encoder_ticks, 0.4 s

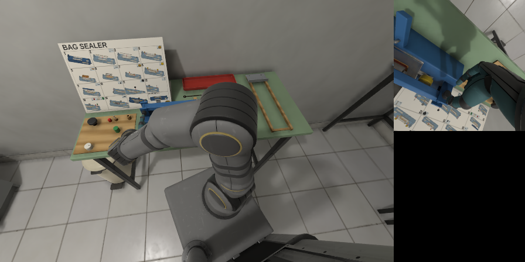R joints -16 6 35 131 -79 51 -42, 425 167 885, 92 -40 -2, 7 21 -98, 18, tips 13 18 105, 13 61 105, 6 37 62. Torso joints 415. Base. Head -25 57. Camera 3 130 1374, 49 -23 -84, -42 -91 0
1864,2119,2447,3533,1149,2625,1574,18,13,18,105,13,61,105,6,37,62,415,0,0,2048,1764,2697

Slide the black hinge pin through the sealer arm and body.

1890,2079,2430,3514,1192,2592,1492,19,13,18,105,13,61,105,6,37,62,415,0,0,2048,1764,2697
